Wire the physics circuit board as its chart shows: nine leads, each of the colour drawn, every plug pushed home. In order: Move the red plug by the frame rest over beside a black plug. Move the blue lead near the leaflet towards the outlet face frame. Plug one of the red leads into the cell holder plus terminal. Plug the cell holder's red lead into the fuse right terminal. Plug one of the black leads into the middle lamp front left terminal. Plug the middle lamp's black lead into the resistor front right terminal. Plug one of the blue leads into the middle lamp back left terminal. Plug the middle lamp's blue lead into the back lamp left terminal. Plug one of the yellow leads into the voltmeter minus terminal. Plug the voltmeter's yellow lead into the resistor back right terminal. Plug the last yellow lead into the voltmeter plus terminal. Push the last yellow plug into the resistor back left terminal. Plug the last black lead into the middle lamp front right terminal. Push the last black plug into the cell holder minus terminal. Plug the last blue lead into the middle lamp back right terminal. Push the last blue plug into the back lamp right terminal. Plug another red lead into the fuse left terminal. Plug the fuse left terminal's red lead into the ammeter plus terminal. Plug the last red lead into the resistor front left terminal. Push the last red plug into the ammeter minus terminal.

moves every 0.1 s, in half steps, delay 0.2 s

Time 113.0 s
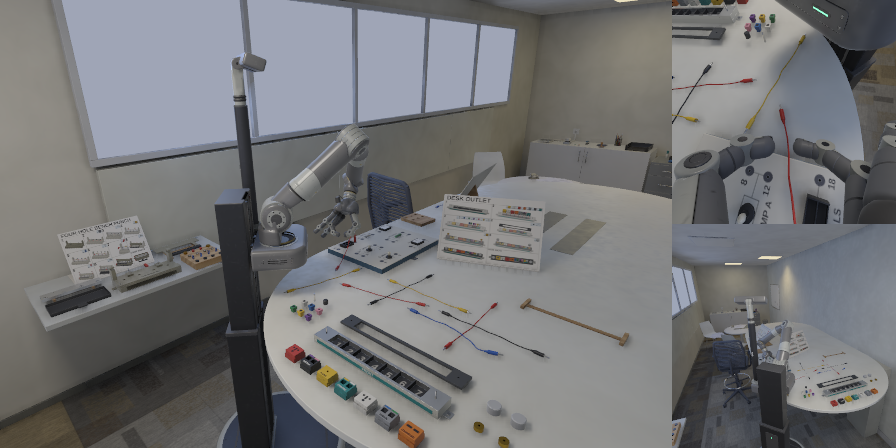C520 R500669666478577440415515550021t500477658i530625657m500521660r470625657e512559626

R488544473502472528500
R490546477502480520500
R493540487501490510500
R498530496
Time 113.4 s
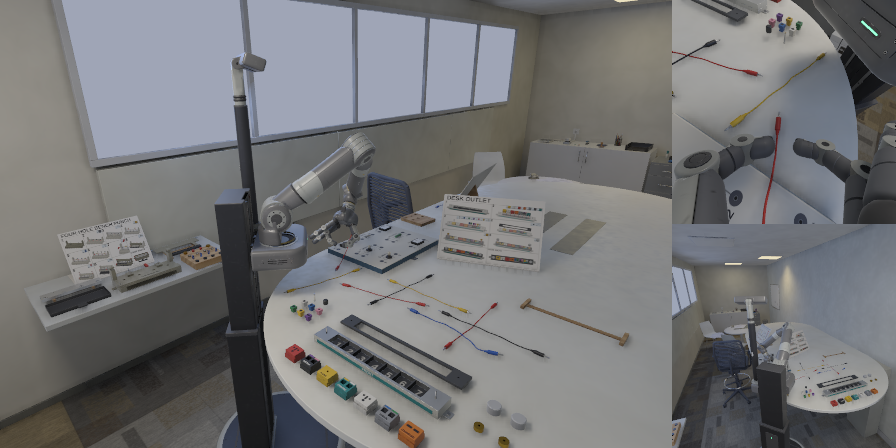C520 R497679659475571435404492527021t500477658i530625657m500521660r470625657e518566628

R500516500500500500500
hold
hold
hold
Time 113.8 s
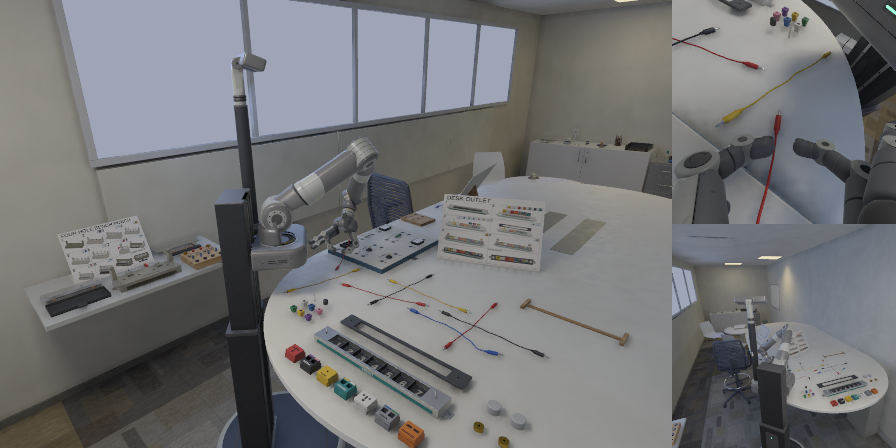C520 R497684658475571434404489525021t500477658i530625657m500521660r470625657e521571629

hold
R499506490e507506487
R496514476500504500500e512510479
R495520465500506500500
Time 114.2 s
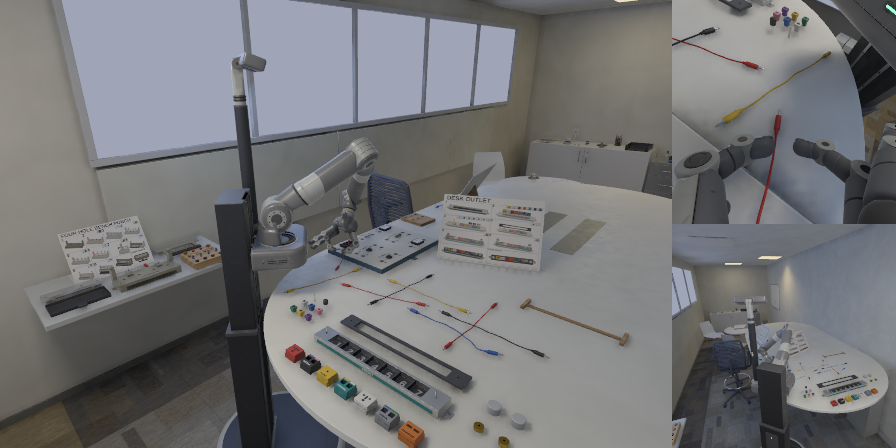C520 R497684658475571434404489525021t500477658i530625657m500521660r470625657e521571629

R493524463500508502500
R493528465500508502500
R495530467500506500500
R496530480
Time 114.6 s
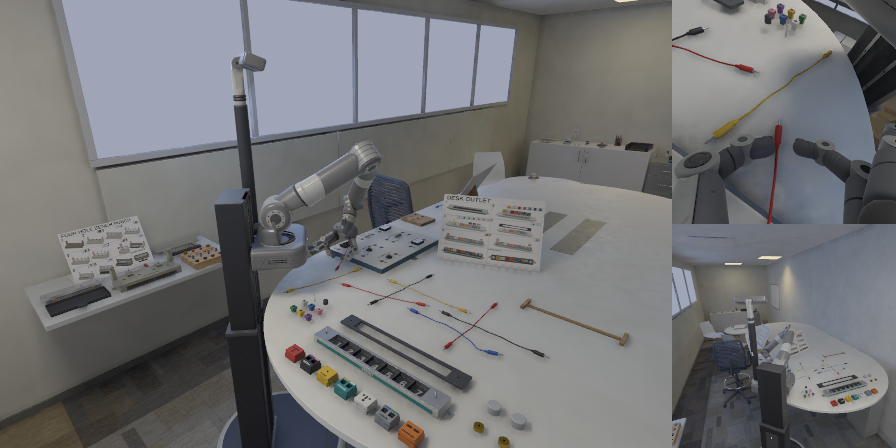C520 R495689651471570435405488530021t500477658i530625657m500521660r470625657e523573624

R499528492
R500520498
R500512500t500505500m500496500
Rt500506500
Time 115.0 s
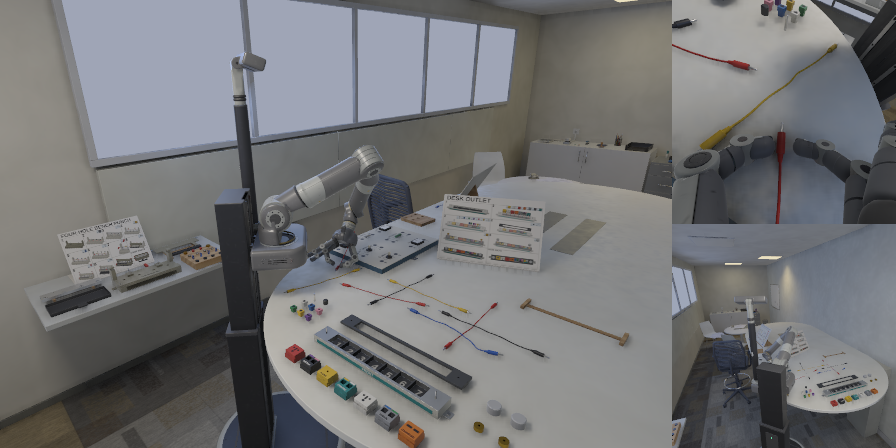C520 R495696647470570435406489531021t500477658i530625657m500521660r470625657e526577622

Rm500496500
Rt500504500m500495500
Rt500503500
Rt500503500m500496500
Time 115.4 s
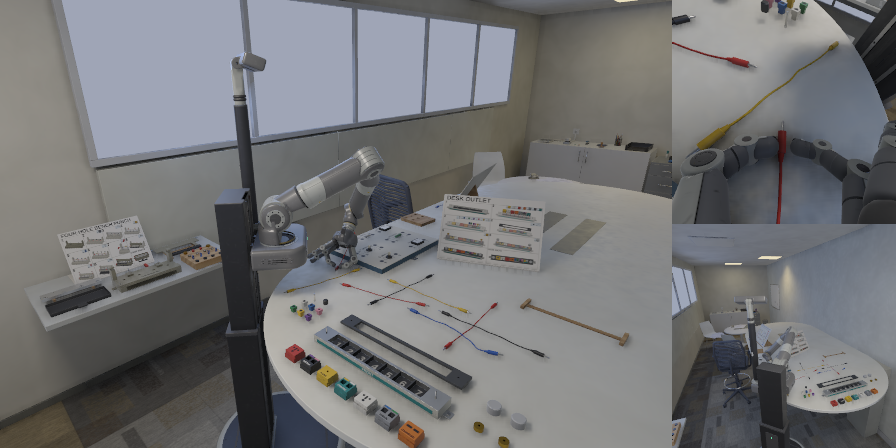C520 R495697647470570436406489531012t500482658i530625657m500517660r470625657e526578622

Rt500503500m500495500
Rt500504500
Rt500504500m500495501
Rt500502498i500499500m500495497r500499501
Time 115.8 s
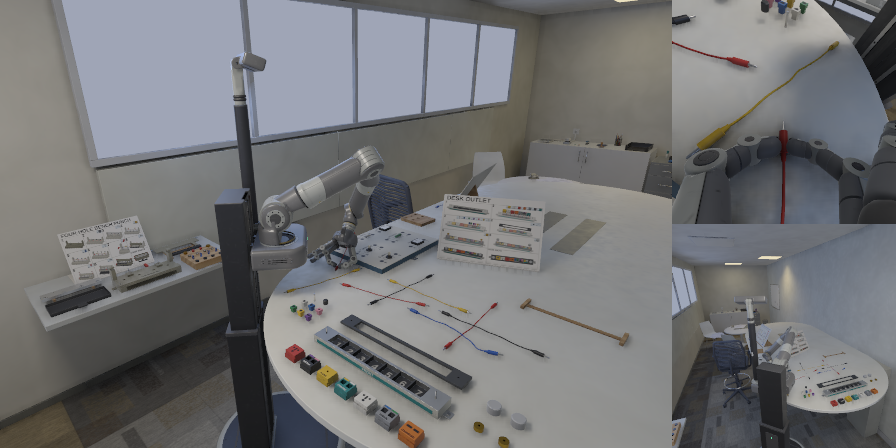C520 R495697647470570436406489531005t500485658i530625657m500513660r470625657e526578622

Rt500507494i500496503m500486491r500495504
Rt500513490i500493506m500478484r500493506
Rt500515490i500492506m500477484r500492506
R500498500t500516490i500492506m500476484r500492506
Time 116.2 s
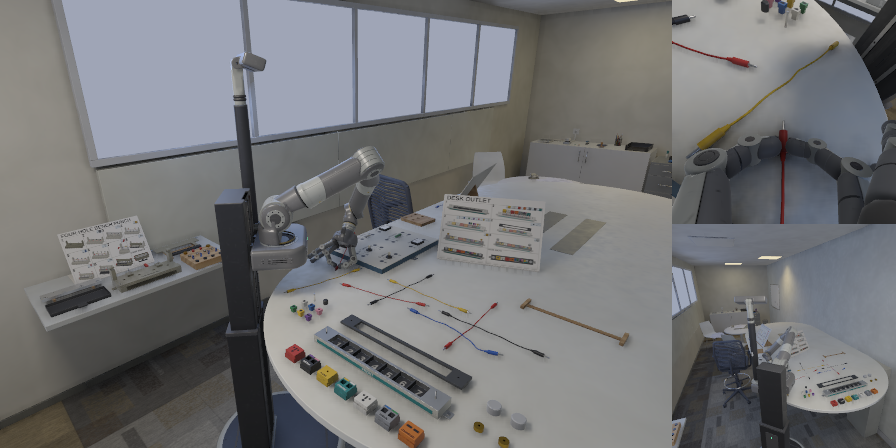C520 R495696647470570436406489531004t500485658i530622659m500512660r470623658e526578622

R500494498i500492506r500492506
R500486498i500492505r500492506
R500480498i500492505r500492506
R500486500i500492505r500492505
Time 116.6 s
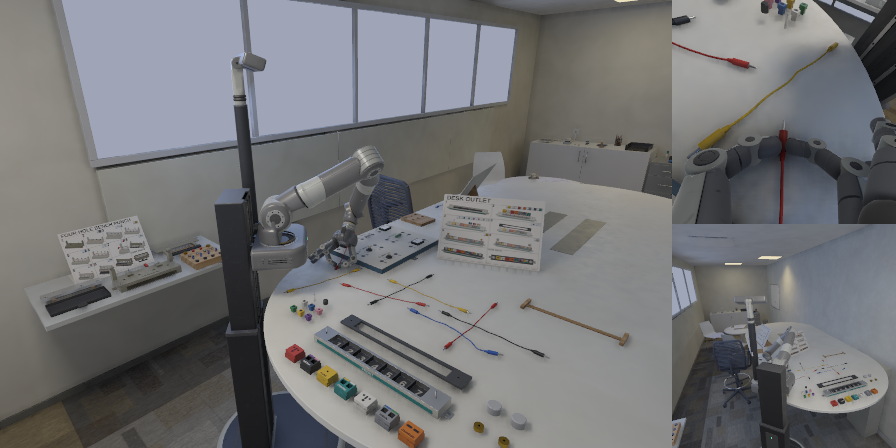C520 R495695647470570436406488531004t500485659i530613666m500512660r470617663e526577622

Ri500492505r500492505
R500500500i500492505r500492505
Ri500492504r500493504
Rr500493504
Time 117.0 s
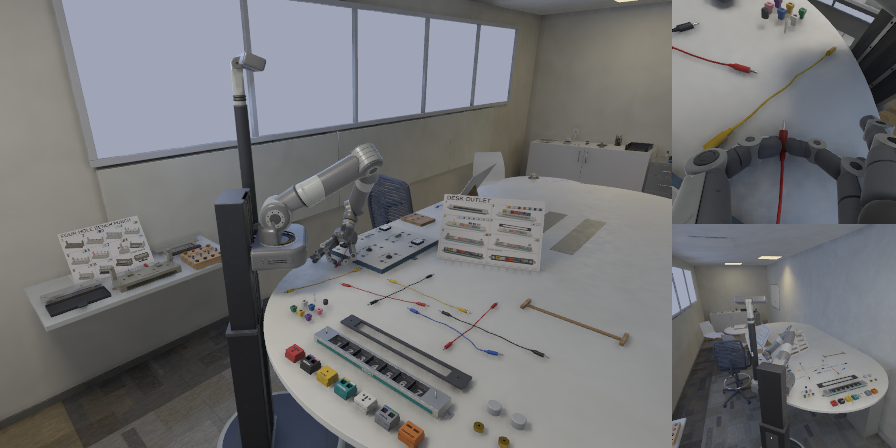C520 R495693647470571436406489531004t500485659i530603672m500512660r470607669e525575622

Ri500496502r500493504
hold
Ri500498501r500494503
R500496500
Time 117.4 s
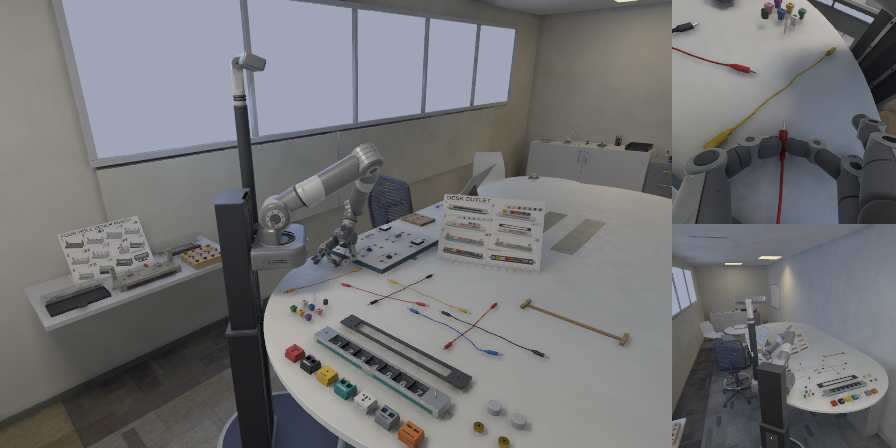C520 R495693647470570436406488531004t500485659i530596676m500512660r470600674e525575622

R500476500e493486489
R502454504e483468486
R509444529508492499500e474458496
R519444554514484497500e473458506
R522460564516472497500e476470520
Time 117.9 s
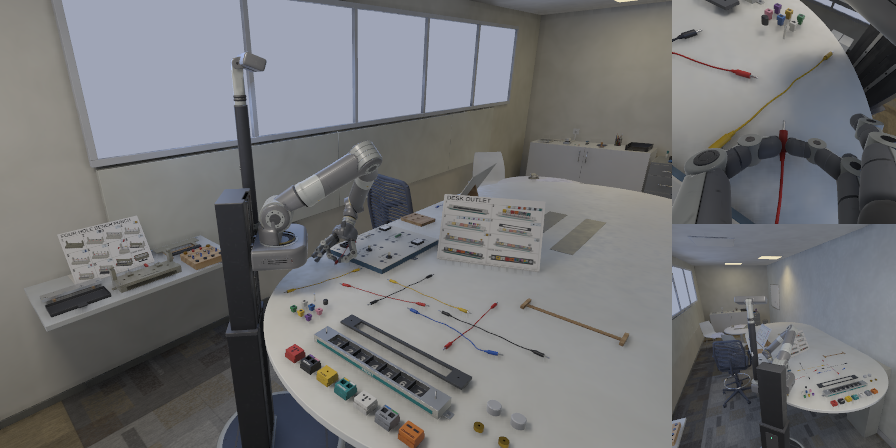C520 R495688647470571436406489531004t500485659i530595676m500512660r470595676e523571620

R522478564518462500500
R521488560518458500500
R517490556520458500500
R517488558524460502500
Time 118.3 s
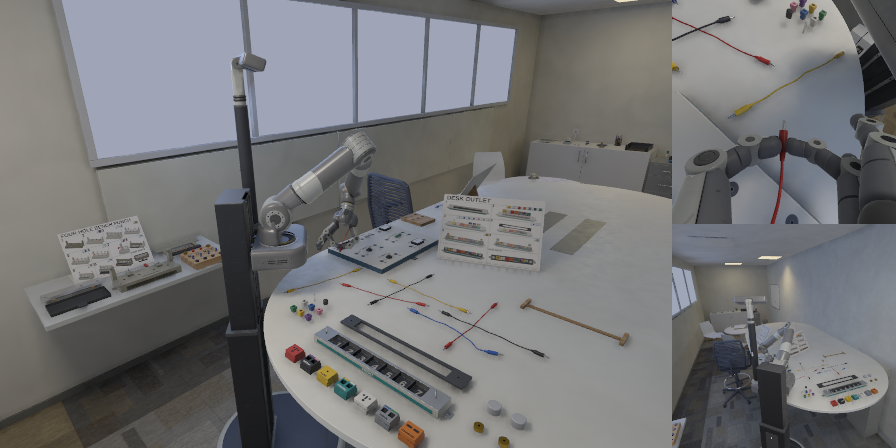C520 R500679661484579441401487509004t500485659i530595676m500512660r470595676e517564623

R517486562526470504500e499494490
R510482563528496506500
R501482560528522506500
R486482545526538504500
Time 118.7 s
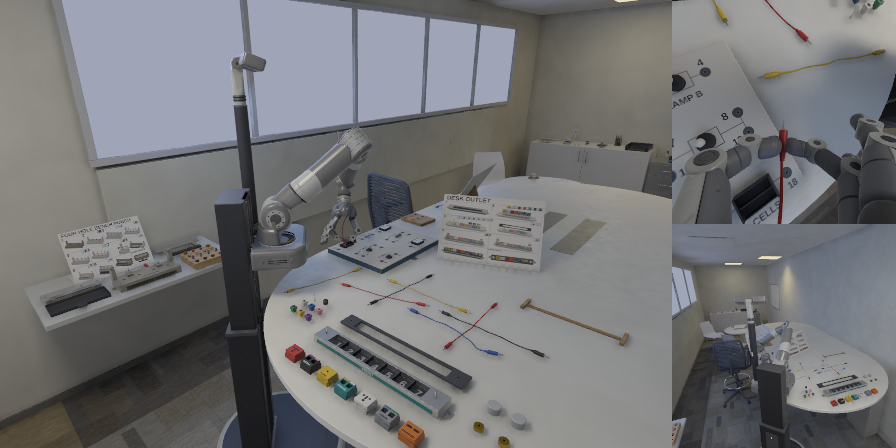C520 R504676674498588453403486479004t500485659i530595676m500512660r470595676e515562625

R475482532524546502500
R472484526522550502500e509508445
R474486526520550500500e509508447
R477488530520550498500e502502454
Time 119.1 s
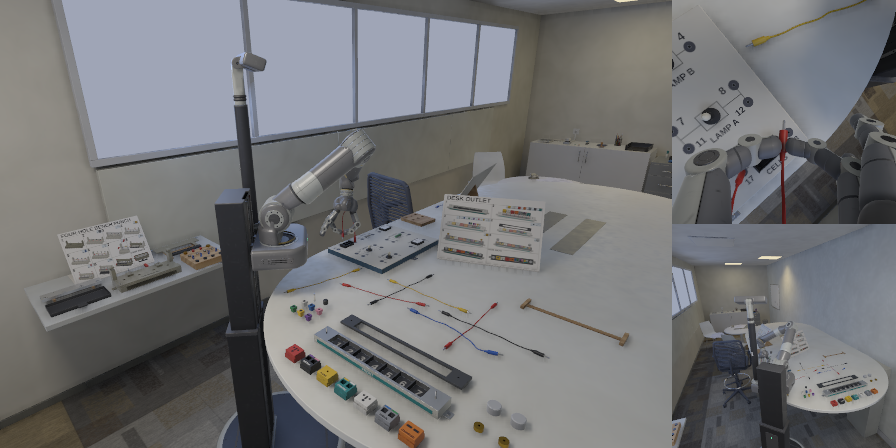C520 R501672686487595473401486500004t500485659i530595676m500512660r470595676e517562616

R479490532520550498500
R483492535520552496500
R485492535519552494500
R489494535519550492500
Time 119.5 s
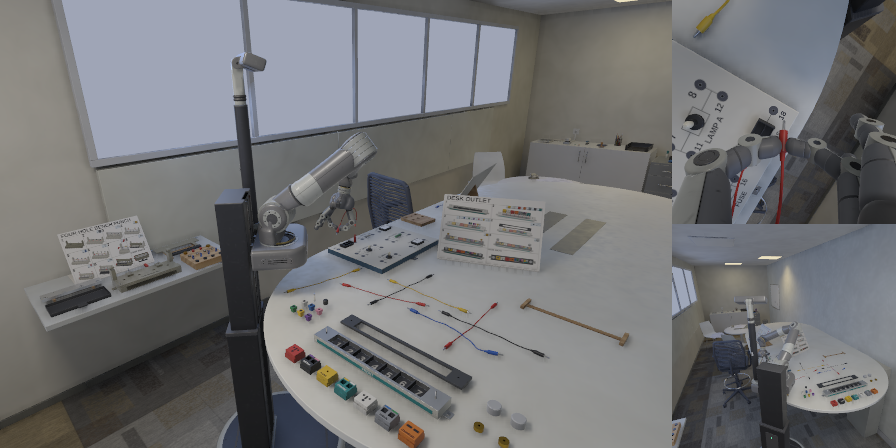C520 R496670693482598494407485535004t500485659i530595676m500512660r470595676e517563607

R493496537517550489500
R497498536515552489500e475472508
R499500536515550489500
R503500536513550487500
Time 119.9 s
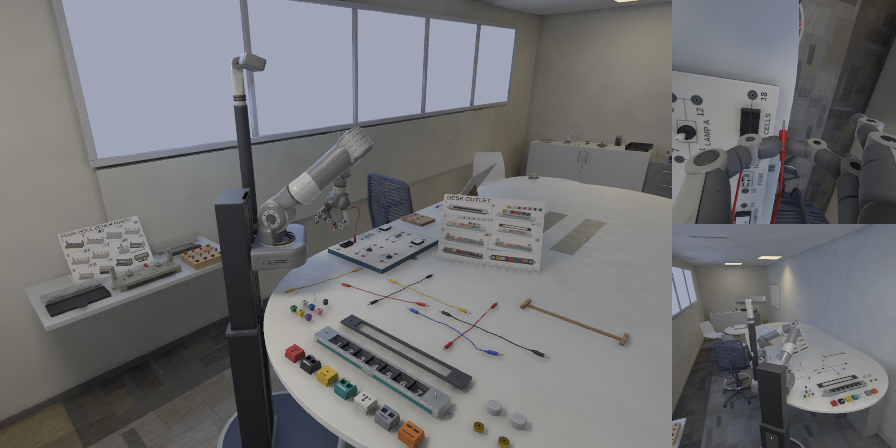C520 R494668702491599512426485566004t500485659i530595676m500512660r470595676e513557605

R507500535511552485500
R511500535510552483500
R513502533507552485500
R517500532505552484500e458476569
